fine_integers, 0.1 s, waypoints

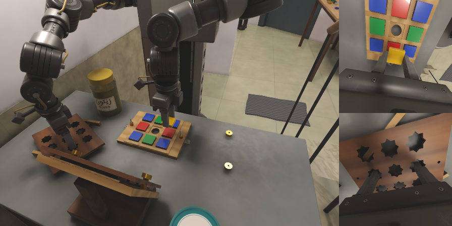R 685 -242 31, 0 0 -100, -48 -87 0, 88. L 556 91 81, 0 0 -100, -99 11 0, 37. Base. Camera 1011 251 517, -72 -25 -65, -29 96 -4
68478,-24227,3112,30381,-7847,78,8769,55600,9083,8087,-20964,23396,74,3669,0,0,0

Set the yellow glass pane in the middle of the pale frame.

68498,-24149,3177,30428,-7656,8,8769,55907,4174,5868,-21322,23083,-35,2731,-2,0,-4
